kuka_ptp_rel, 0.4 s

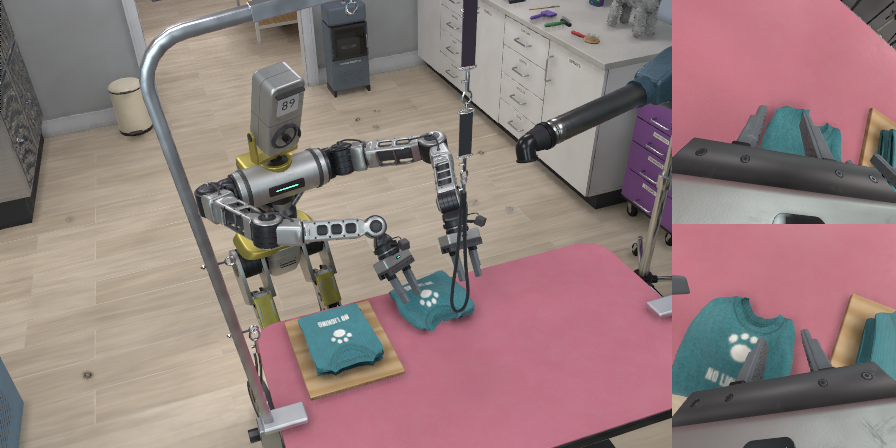R joints 96 -10 -97 60 -119 66 52, 593 142 986, 65 14 -74, 40 -90 18, 47. L joints 107 55 -109 86 83 -49 -136, 624 313 1004, 65 -10 -76, 7 -98 19, 47. Torso joints 375. Base. Camera 1774 -573 2189, -75 33 -57, 45 89 -8

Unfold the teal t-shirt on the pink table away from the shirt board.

R: PTP_REL {A1 -4.05, A2 -4.70, A3 2.50, A4 -14.11, A5 2.38, A6 -3.13, A7 2.32}
R: GRIP(43.7)
L: PTP_REL {A1 -0.85, A2 -6.38, A3 -1.82, A4 -8.62, A5 3.40, A6 -0.22, A7 -14.78}
L: GRIP(43.8)
